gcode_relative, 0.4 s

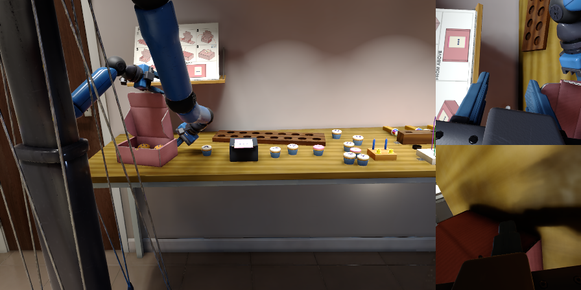R 546 2 34, 1 73 -68, -1 -68 -73, 0. L 503 11 324, 82 -38 -43, -46 1 -89, 51. Base. Camera -706 -663 493, 89 32 -31, 32 -95 -4

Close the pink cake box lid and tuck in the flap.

T1 G91 G1 X-0.5 Y-0.2 Z0.0
T2 G91 G1 X-36.0 Y0.9 Z-37.1 A-0.1 B0.1 C0.1 S52.2
